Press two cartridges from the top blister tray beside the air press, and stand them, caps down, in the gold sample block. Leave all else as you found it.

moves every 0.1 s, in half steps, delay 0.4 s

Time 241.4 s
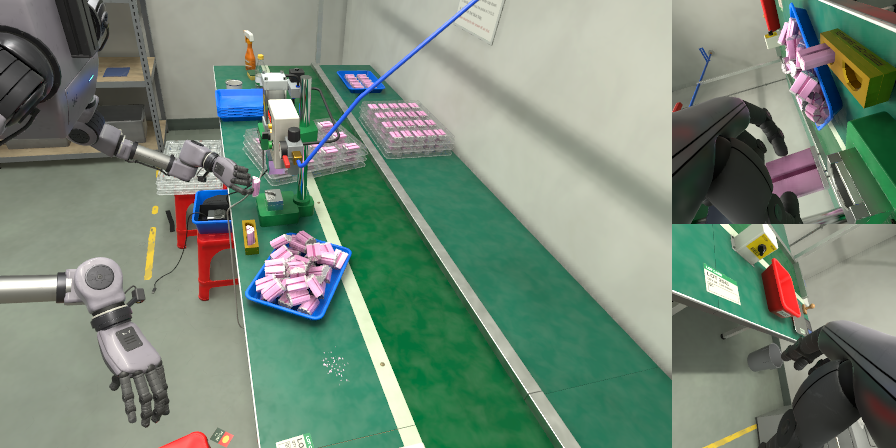C538 R423685352489590457587488452096t515488623i526605624m505606625r484606622l460602603e331625363 L445694540590536523471512595022t515480609i523430610m505457565r488459557l473461552e325647532

L503546479
L502536492
L500518500
hold
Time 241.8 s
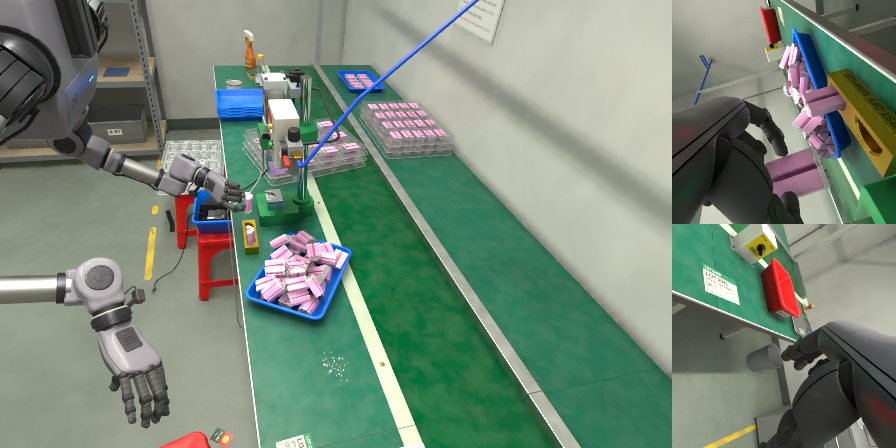C538 R423685352489589457587488453096t515488623i526605624m505606625r484606622l460602603e331625363 L444698525591536522473512595022t515480609i523430610m505456563r488458556l472460552e326648521

hold
hold
L501508498501500494500
L497516498502498485500
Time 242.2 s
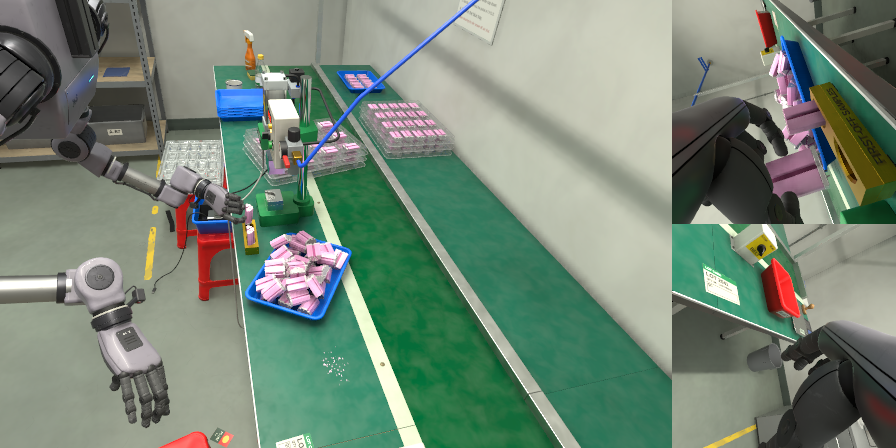C538 R424685352489590457587488452096t515488623i526605624m505606625r484606622l460602603e331625363 L444706522591536521473512596022t515480609i523430610m505456563r488458556l472460552e329650517

L498520496502498485500
L497518498503498488500
L500516500
L498516499
